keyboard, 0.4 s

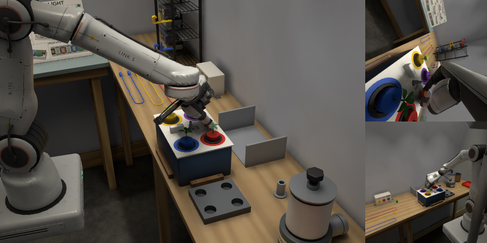R 53 663 1085, 53 82 22, -35 -2 93, 5, tips 22 48 176, 22 84 178, 9 64 89, -15 61 79, -31 60 72. Base. Camera 800, -2 52 85, 100 3 0

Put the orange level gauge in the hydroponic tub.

> f1 thumb -2 -14 3 index -2 14 4
